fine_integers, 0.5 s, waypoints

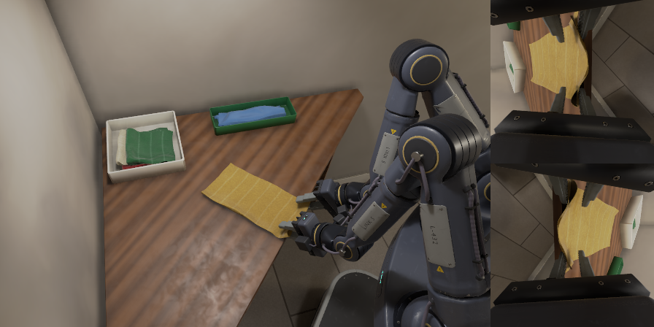R 437 -53 27, 72 11 -68, 68 10 73, 24. L 442 52 26, 71 -15 -69, -67 13 -73, 24. Base. Camera 351 518 889, 28 -56 -78, -87 -49 4
43671,-5255,2717,16228,18834,8139,2358,44243,5173,2638,-15829,19338,-8363,2447,0,0,0

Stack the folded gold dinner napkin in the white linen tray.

43642,-5260,2670,16180,18787,8195,1350,44261,5151,2689,-15780,19288,-8403,1440,-1,0,0
